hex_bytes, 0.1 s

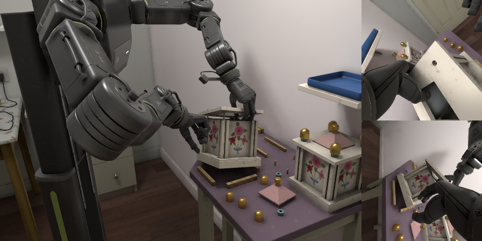R 29 395 790, 39 92 -5, 41 -12 91, 33, tips 12 17 105, 20 62 105, 5 62 105, -8 34 56, -17 33 50. L 169 371 923, 7 98 19, -62 -10 78, 25, tips 12 -19 104, 20 -53 102, 5 -59 105, -8 -34 56, -18 -33 50. Base. Camera 555, -2 37 93, 100 6 0

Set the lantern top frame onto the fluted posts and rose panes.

8008008008008008009A18008008008008008008008008008008008008008008008147EA80C7DF7DA7EF6DB80080080080080080080B7F47FF800800800800800800800800800
